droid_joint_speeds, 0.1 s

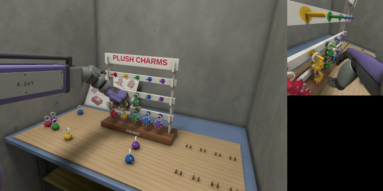R joints -8 84 55 -40 -58 104, 712 0 190, 44 12 -89, 30 -95 2, 46, tips 15 17 122, 24 78 123, 7 79 123, -8 31 79, -18 32 70. Torso joints 695. Base. Camera 16 -500 515, 84 46 -30, 49 -87 4

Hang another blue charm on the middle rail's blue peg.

[-0.35, -0.09, -0.021, -0.05, 0.08, 0.00, 0.50, 0.000, 0.000, 0.000, 0.000, 0.000, 0.000, 0.000, 0.000, 0.000, 0.000, 0.000, 0.000, 0.000, 0.000, 0.000, 0.000, 0.000, 0.000, 0.00]
